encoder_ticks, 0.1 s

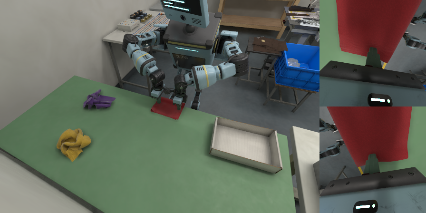R joints 138 17 -115 89 105 -71 -23, 538 -67 14, 0 -1 -100, 100 0 0, 0. L joints 135 20 -111 89 102 -75 -24, 543 82 15, 0 1 -100, -100 0 0, 0. Torso joints 330. Base. Camera 1182 275 751, -60 -32 -73, -42 91 -5
3613,2240,742,3066,3246,1240,1786,0,3579,2273,789,3065,3208,1199,1770,0,330,0,0,2048

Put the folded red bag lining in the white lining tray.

3617,2246,744,3085,3244,1240,1799,0,3581,2280,791,3085,3207,1200,1784,0,330,0,0,2048
